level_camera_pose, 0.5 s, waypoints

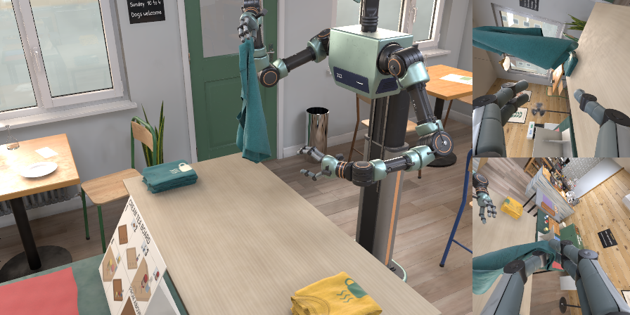R 30 320 1714, -13 41 -90, -59 -77 -26, 0, tips 0 -5 146, 12 4 147, -12 6 149. L 223 735 1472, -79 8 61, 16 99 7, 71, tips 0 45 145, 12 -43 146, -12 -43 146. Base. Camera 1035, -2 43 90, 100 4 0
R507580679487541410441423474000t500500500i500500500m500500500 L556684618421508561516599507071t500500500i500500500m500500500 B500500500

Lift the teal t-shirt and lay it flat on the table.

Rt500527484i500482490m500476487 L556684618421508561516598507071i500499500m500499500
